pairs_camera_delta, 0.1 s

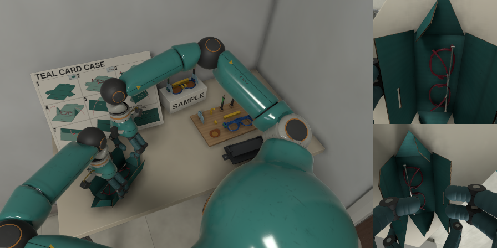R -183 92 869, 5 77 64, 87 28 -40, 26, tips 0 -24 129, 12 19 130, -12 19 131. L -250 197 867, -3 66 75, -87 -38 31, 93, tips 0 55 147, 12 -55 148, -12 -55 148. Base. Camera 852, 3 -65 -76

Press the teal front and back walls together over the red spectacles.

R: position x=-5 y=+0 z=+5 rotation rx=+0.0 ry=+0.0 rz=+0.1 grip=-2 thumb thumb_x=+0 thumb_y=+1 thumb_z=+0 index index_x=+0 index_y=-1 index_z=+0 middle middle_x=+0 middle_y=-1 middle_z=+0 | L: position x=+0 y=+0 z=+0 rotation rx=-0.1 ry=+0.0 rz=+0.0 grip=-6 thumb thumb_x=+0 thumb_y=-4 thumb_z=+0 index index_x=+0 index_y=+2 index_z=+0 middle middle_x=+0 middle_y=+3 middle_z=+0 | base forward=+0 left=+0 turn_left=+0.0
